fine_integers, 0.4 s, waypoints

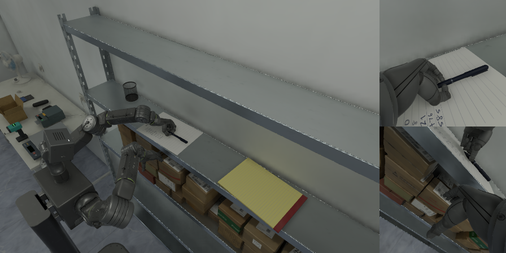R 402 -211 1359, 0 0 -100, 100 0 0, 81, tips 13 -10 103, 18 89 104, 3 90 105, -11 90 102, -24 88 86. L 573 -197 1441, 4 -47 -88, -100 -8 0, 3, tips 15 -26 91, 16 -47 91, 5 -37 62, -8 -33 55, -18 -33 50. Camera -66 -915 2298, 56 52 -64, 68 -74 -1
40206,-21124,135865,-22194,-22202,-9,8060,1253,-1034,10329,1775,8898,10428,330,8962,10528,-1055,8989,10218,-2367,8784,8577,57276,-19745,144067,20364,-18746,5088,299,1454,-2599,9054,1575,-4658,9149,536,-3656,6227,-833,-3344,5498,-1820,-3295,5000

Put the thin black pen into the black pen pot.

40207,-21130,135866,-22202,-22207,-10,8060,1252,-1034,10329,1776,8898,10428,330,8961,10529,-1056,8989,10218,-2368,8783,8577,57225,-19791,144928,20344,-18765,5104,30,1550,-3208,8799,1669,-4109,8900,539,-3661,5808,-833,-3344,5166,-1688,-3295,4723
